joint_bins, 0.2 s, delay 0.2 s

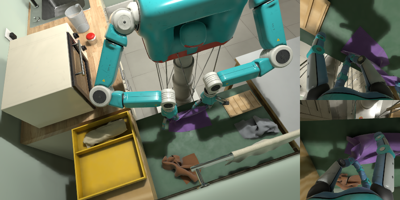R joints 37 44 -70 116 49 -85 31, 304 -185 856, 0 1 -100, 70 71 0, 0, tips 0 7 120, 75 0 121, 0 20 120, -75 0 121. L joints 49 17 -79 101 45 -88 -96, 303 27 855, 7 0 -100, 99 -13 7, 0, tips 0 4 124, 75 0 122, 0 -4 127, -75 0 122. Torso joints 575. Base. Camera 670 -264 1773, -48 0 -88, 25 96 -14

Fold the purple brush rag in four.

129 122 127 110 128 137 118 0 128 128 128 128 128 128 128 128 128 128 128 128 128 124 127 109 128 140 117 0 128 128 128 128 128 128 128 128 128 128 128 128 128 128 128 128
